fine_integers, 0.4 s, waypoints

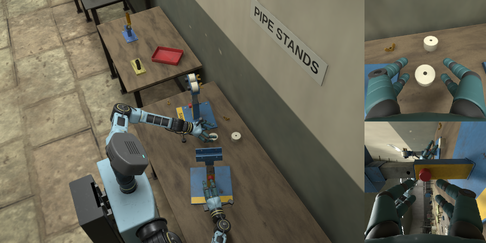R 397 51 883, 18 98 -1, -1 -1 -100, 41, tips 18 -29 131, 19 28 131, -19 29 131, -19 -28 131. L 574 368 830, 81 -22 -55, -27 -96 0, 67, tips 18 42 131, 19 -41 131, -19 -42 131, -19 42 131. Base. Camera 66 -695 2375, 20 61 -77, 91 -40 -8
39693,5132,88325,-15738,1433,-1364,4127,1842,-2898,13102,1857,2849,13078,-1857,2858,13104,-1857,-2810,13113,57445,36764,83034,26300,-3584,14261,6683,1831,4190,13074,1857,-4112,13075,-1857,-4163,13094,-1857,4151,13112,0,0,0

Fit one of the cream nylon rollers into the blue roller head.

39696,5138,88327,-15712,1419,-1367,4107,1873,-2901,13099,1857,2817,13075,-1857,2868,13098,-1857,-2790,13122,58969,36444,79290,26286,-3578,14305,6728,1832,4207,13074,1857,-4146,13075,-1857,-4227,13088,-1857,4146,13110,7,8,0
